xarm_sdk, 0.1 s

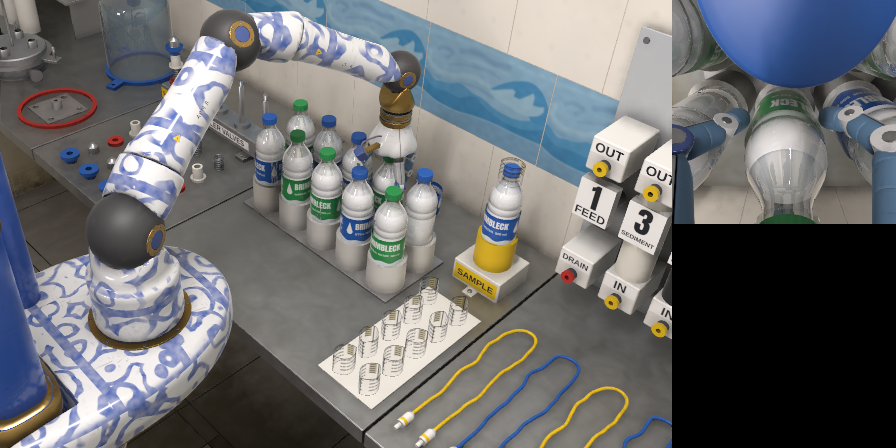R 612 -20 147, -1 0 -100, 49 87 0, 67, tips 0 -41 147, 36 20 147, -36 21 147. Base. Camera -342 -814 1027, 56 55 -62, 72 -69 4
arm.set_servo_cartesian([612.4, -20.1, 147.5, -179.8, -0.6, 150.8])
arm.set_gripper_position(399)
arm.move_thumb(0.0, -40.6, 146.7)
arm.move_index(36.1, 20.3, 147.0)
arm.move_middle(-36.5, 20.7, 146.7)
base.move(0.0, 0.0, 0.0)

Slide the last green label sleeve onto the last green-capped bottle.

arm.set_servo_cartesian([613.3, -20.3, 178.5, -179.8, -0.5, 150.3])
arm.set_gripper_position(425)
arm.move_thumb(0.0, -43.6, 146.7)
arm.move_index(37.7, 21.2, 147.1)
arm.move_middle(-38.1, 21.6, 146.7)
base.move(0.0, -0.2, 0.0)
